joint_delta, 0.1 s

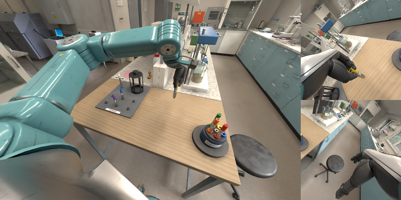R joints 22 105 6 115 96 -70 28, 415 -419 315, 0 0 -100, 100 0 0, 96, tips 15 -12 123, 21 106 124, 4 106 125. L joints 108 43 -87 110 70 -83 66, 520 168 258, -1 0 -100, -100 1 1, 7, tips 15 -36 124, 24 -57 125, 6 -59 125. Torso joints 351. Base. Head 34 42. Camera 123 47 515, 62 42 -67, 56 -83 0

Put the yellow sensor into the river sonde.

R501499498500499500500500 L522406505452512472539493t502488496i498506498m500506498 E500500
